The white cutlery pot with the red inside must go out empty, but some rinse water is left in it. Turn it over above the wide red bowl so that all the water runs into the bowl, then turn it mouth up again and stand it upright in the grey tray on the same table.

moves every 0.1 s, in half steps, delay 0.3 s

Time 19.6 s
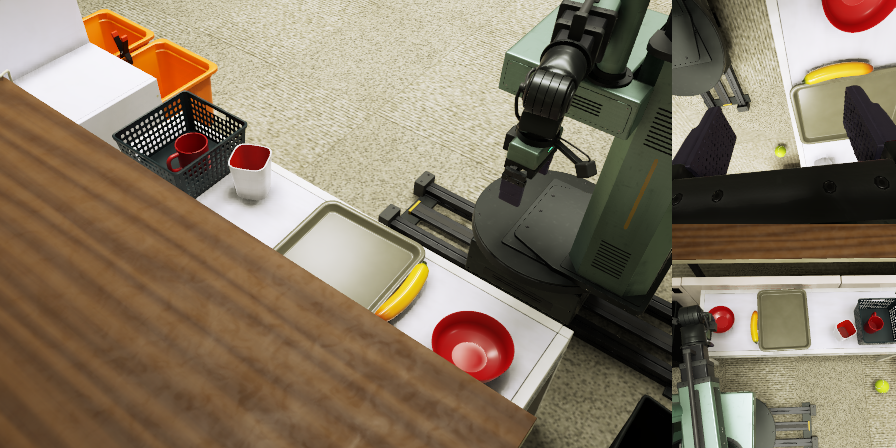C546 R586703474500600500439500421094e597655497

hold
R494500499499500502500
R480500499495500504496
R458500498490500510500
R435498499486500518491
R409494501483498523500
R386490505481498531495
R372484511483498536500
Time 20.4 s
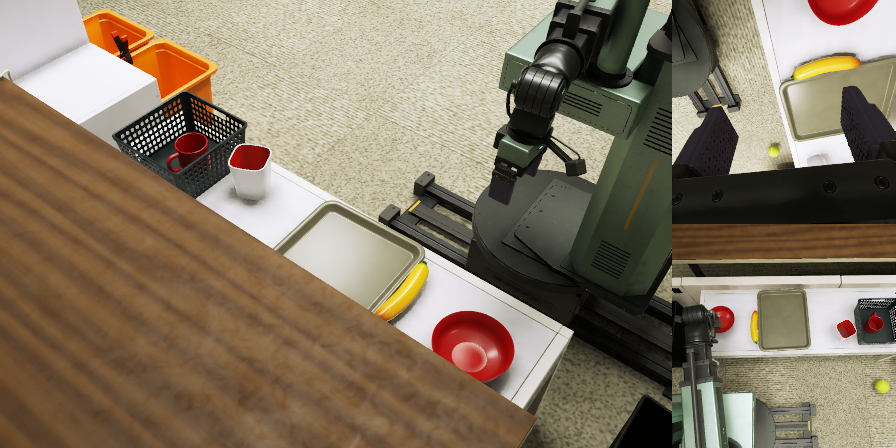C546 R577703474492599493440490421084e593655499

R368478518487496538495
R368474527490496540500
R369472533495496540494
R371470538499496540500
R374468546504496539495
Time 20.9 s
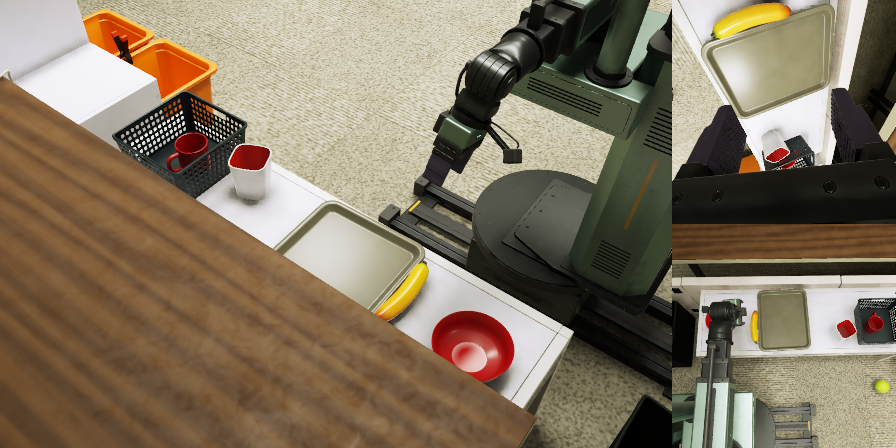C546 R543699478462590479450461422074e578655507

R377466552511494540500
R380466556514496537494
R383466562518496534500
R385466568523496533494
R387468572527498530500
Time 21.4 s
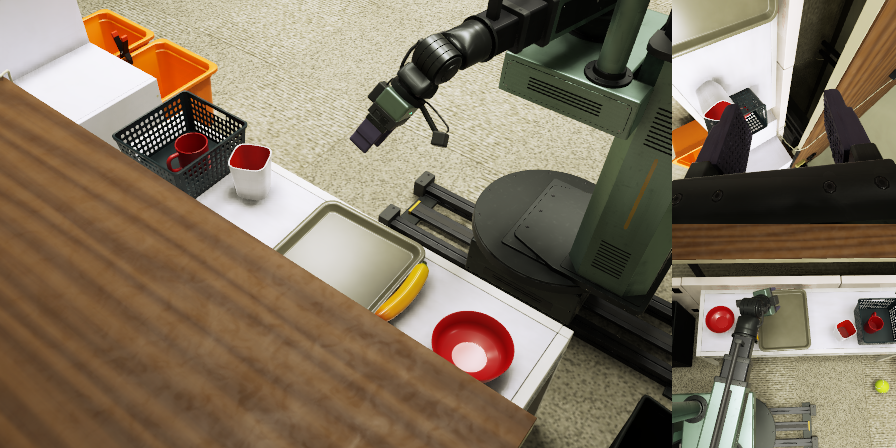C546 R512691490437575481468452418058e564655515

R392472576530498525493
R395480582529500518500
R398488586529504509500
R399496589529504504500
R400498590529504502500
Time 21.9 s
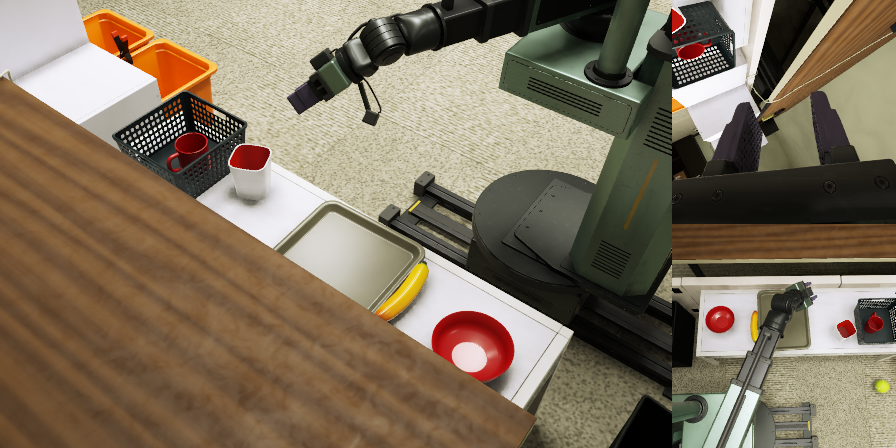C546 R478683513419559496483469406045e539655526

R405498585528504499500
R413498578526502498497
R426498567523502499500
R441500552520500497500
R457500538513500498500
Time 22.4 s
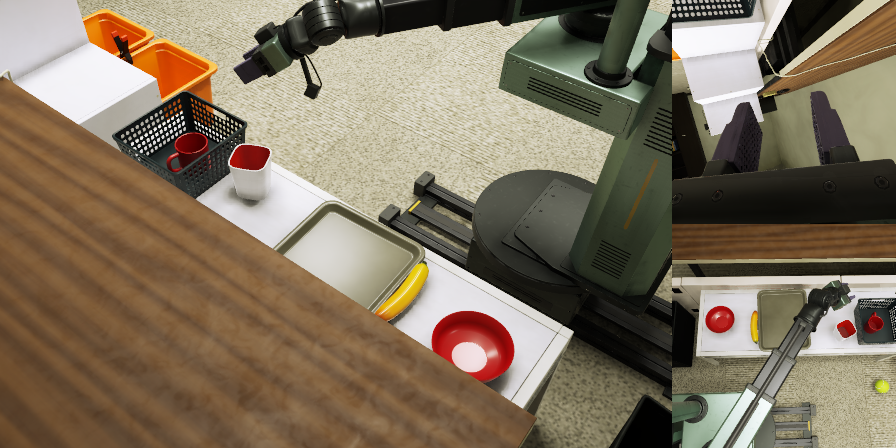C546 R454683534419558512480492402045e519655536

R473500524507502499500
R486498513504500500500
hold
hold
hold
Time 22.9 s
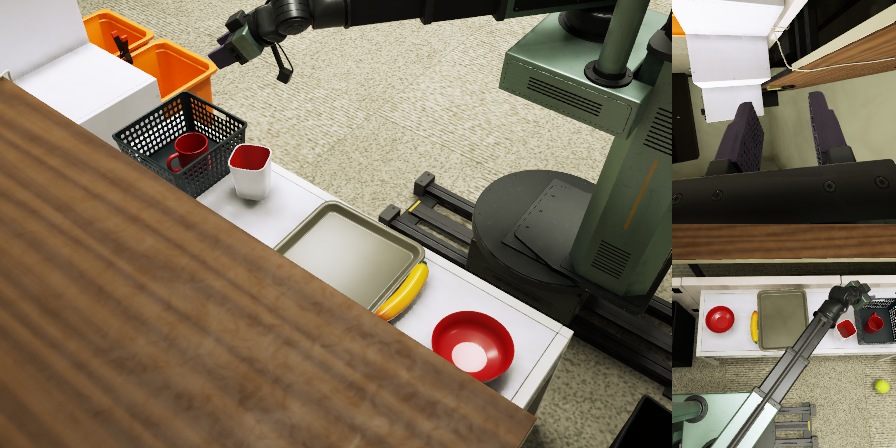C546 R441683546421558519480506402042e504655543

R500502500
R500510500e498510499
R500520500e499520497
R500528500e499528497
R500534500e498534499
R500544500e498540499
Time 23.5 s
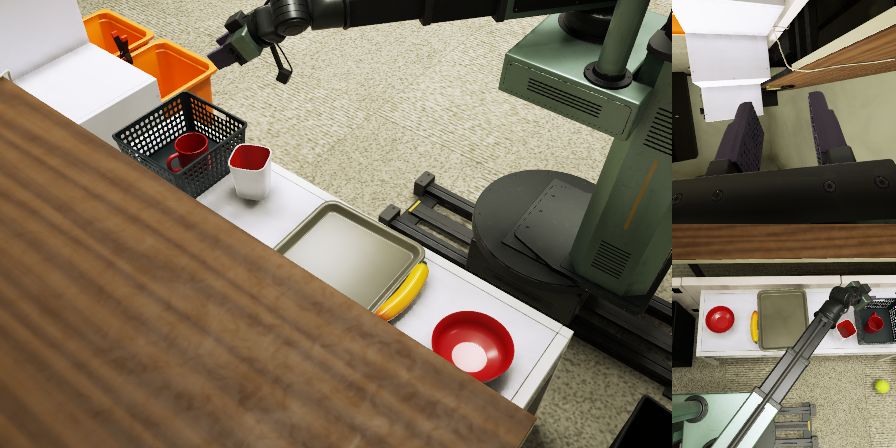C546 R441684546421558519480506402042e504655543

R500550500e496542498
R500554500e496542500
R500552500e496542498
R500552500e496542498
R500552500e496542498
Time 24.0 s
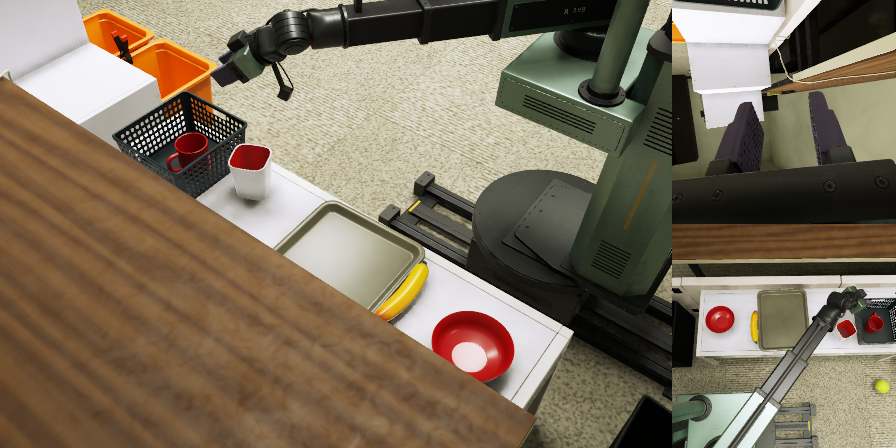C546 R441695546421558519481506402042e504665543

R500552500e498542499
R500550500e498542499
R500550500e498542499
R500550500e498542499
R500550500e498542499
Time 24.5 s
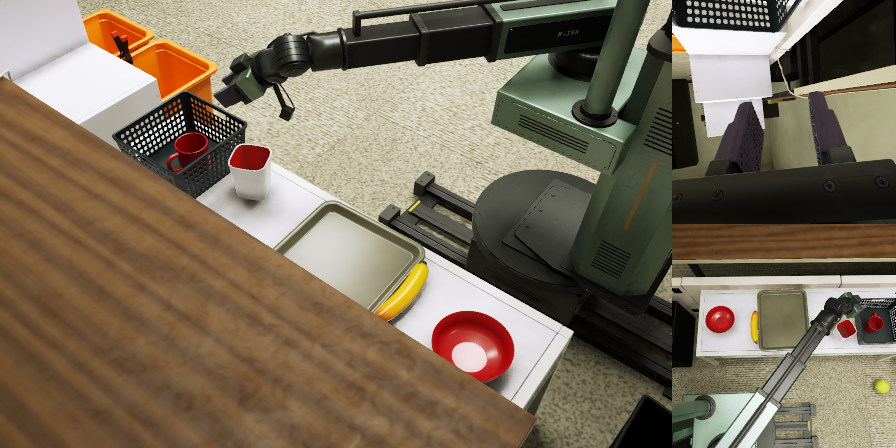C546 R441709546422559519481506402042e504680543

R500550500e498542499
R500550500e498542499
R500552500e498542499
R500550500e498542499
R500552500e498542499
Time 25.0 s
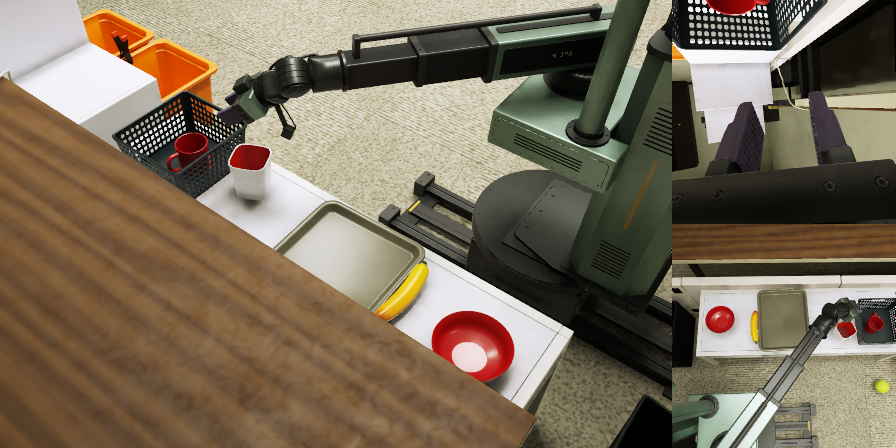C546 R441722546422559519481506402042e504693543

R500548500e498542499
R500550500e498542499
R500550500e498542499
R500550500e498542499
R500550500e498542499
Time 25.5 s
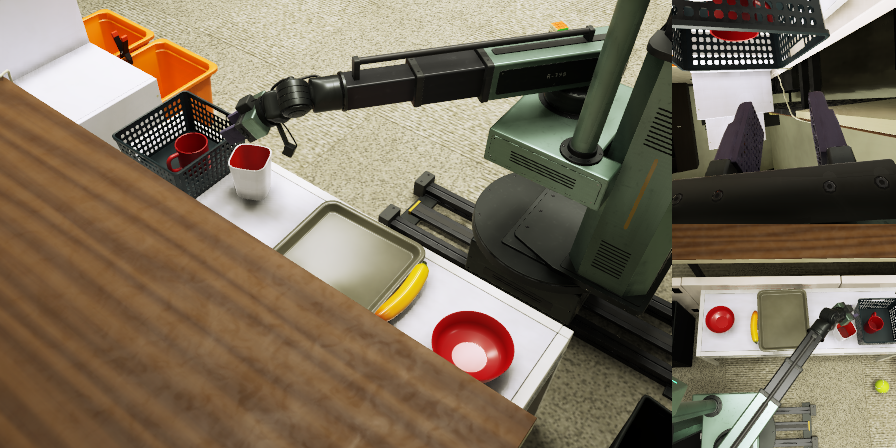C546 R441733546422559519481506402042e504703543

R500548500e499542497
R500542500e501542498
R500532500e504536497
R500520500e501524498
R500510500e501510498
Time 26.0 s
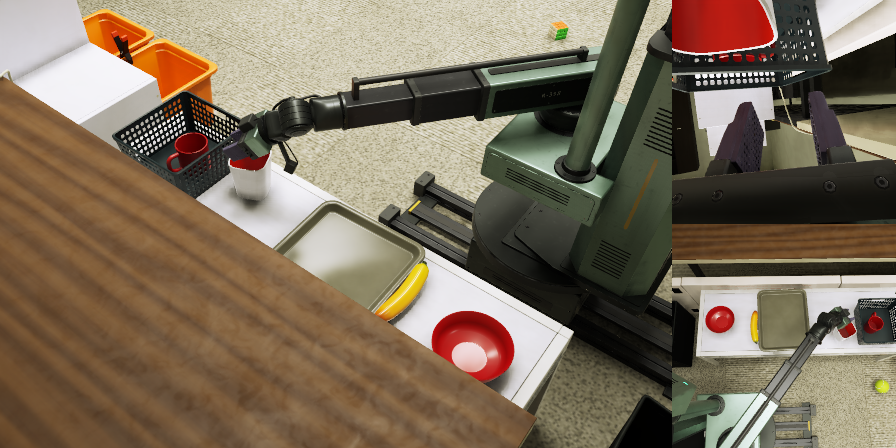C546 R441746546421558519481506402042e504718543

hold
hold
hold
R500504500
R500518500e498516499
R500534500e498534499
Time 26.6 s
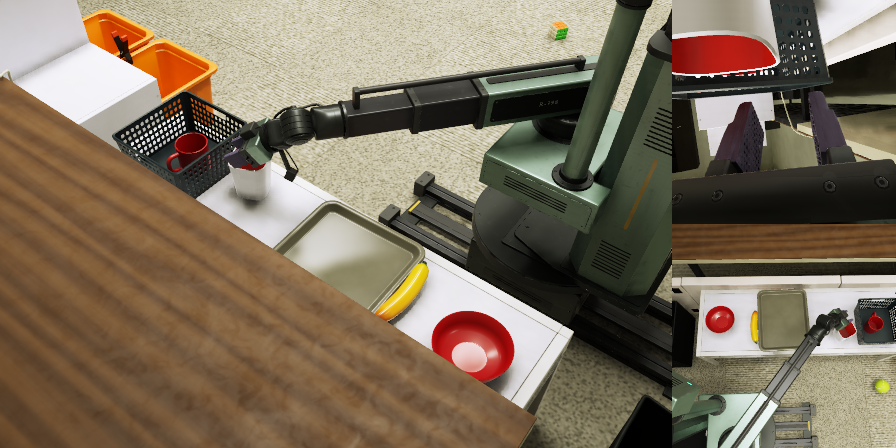C546 R441749546421558519480506402042e504721543

R500546500e498542499
R500550500e496544498
R500548500e498544499
R500538500e501540498
R500520500e501522498
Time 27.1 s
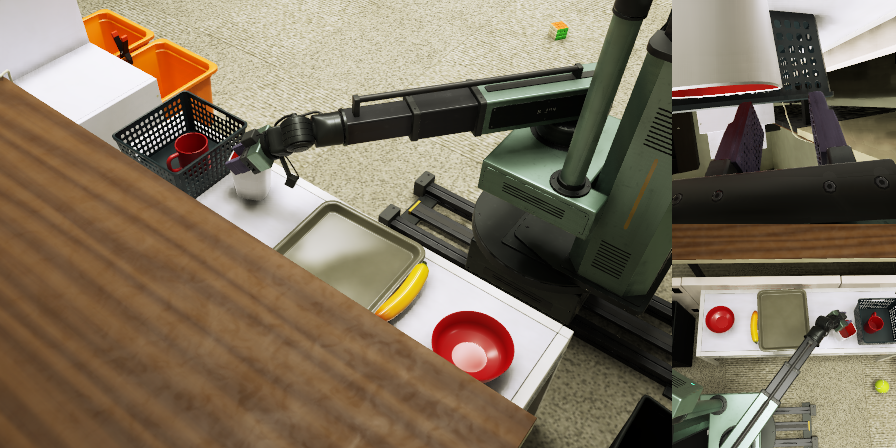C546 R441756546421558519481506402042e504728543

hold
hold
R500500500
hold
R500500500500500500477
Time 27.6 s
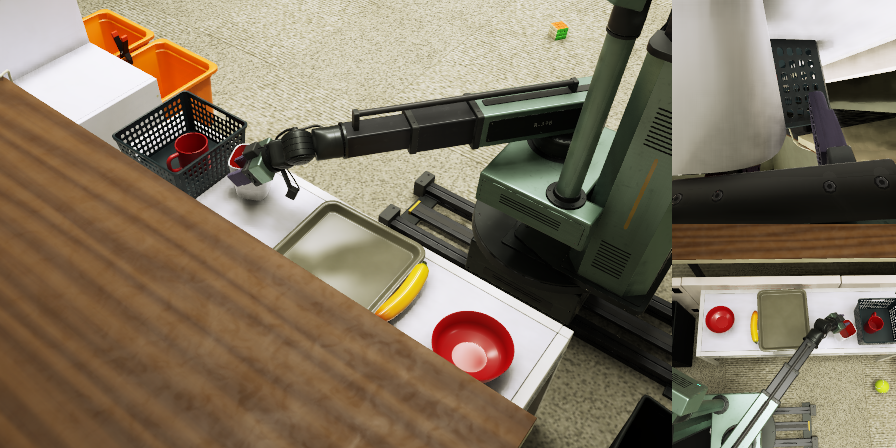C546 R441764546420557519480506402042e504736543

R499500502500502500500
R498500504500502500460
R498500504500502500465
hold
hold
hold
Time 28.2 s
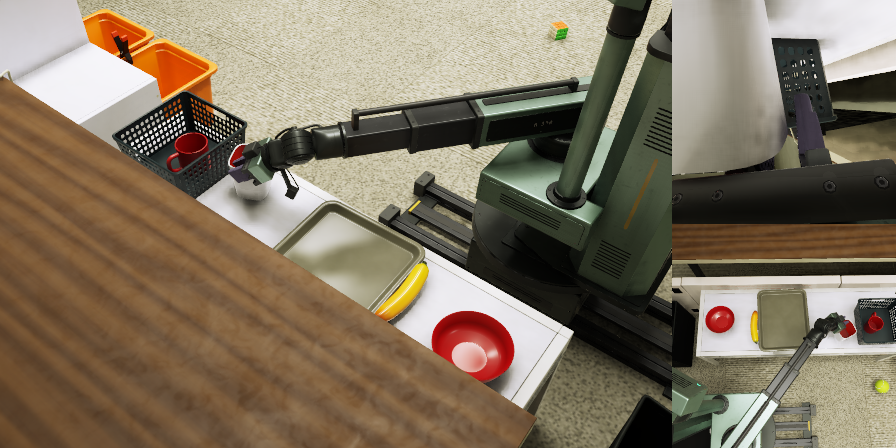C546 R441764547421558520479506402014e504735543

hold
hold
R500490500e500490500
R500474500e500474500
R500460500e500462500
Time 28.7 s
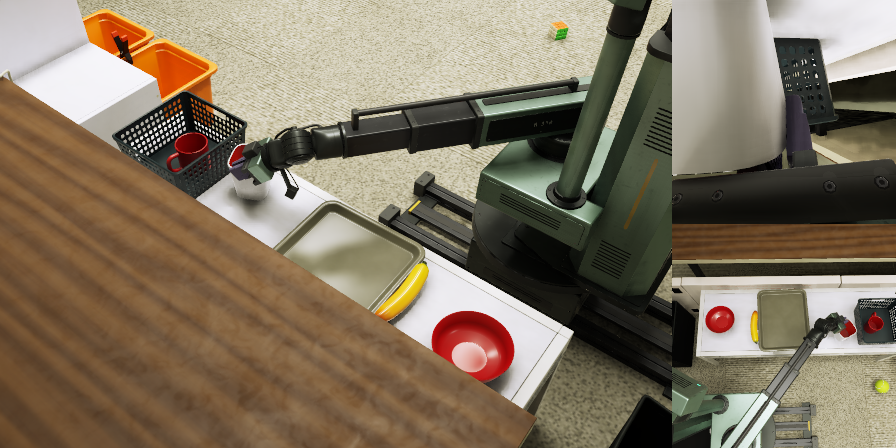C546 R441764547421558520479506402008e504735543

R500448500e503458499
R500444500e504456500
R500446500e503458499
R500448500e503458499
R500452500e500458500
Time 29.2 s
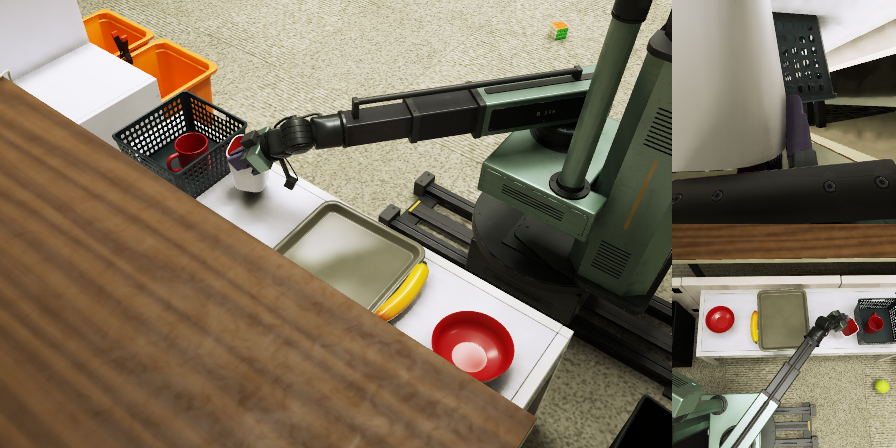C546 R441754547420557520479506402008e504728543

R500452500e500458500
R500454500e500458500
R500462500e497458501
R500478500e497474501
hold
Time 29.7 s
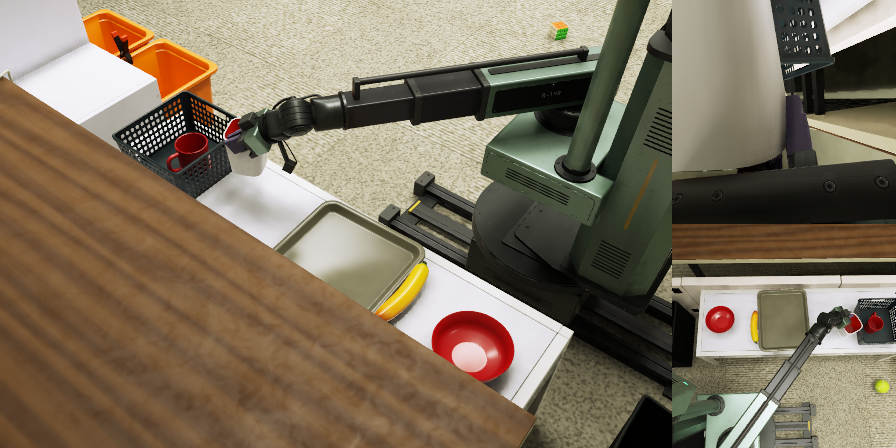C546 R441742547420556521479506402008e504715543

hold
hold
hold
R507498495503496499500
R516498486503492499500
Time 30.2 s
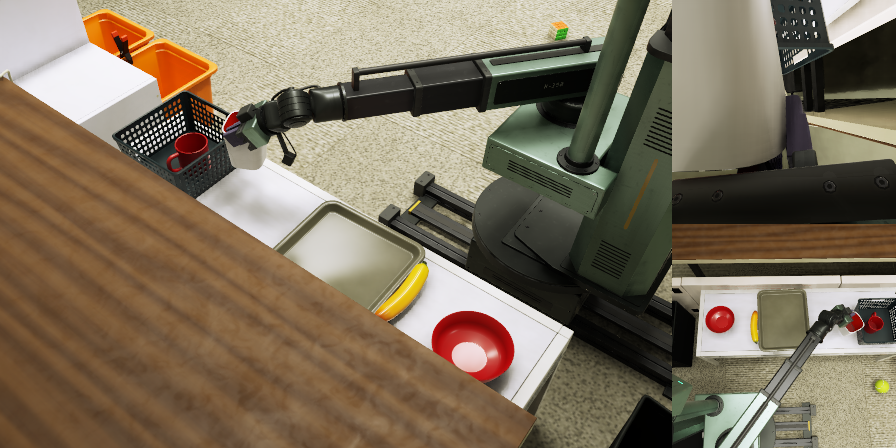C546 R441738547421558520479506402008e504709543

R531500476500488500500
R543500466498480499500
R559500452500472500500
R574500442500468500500
R588500433500464500500
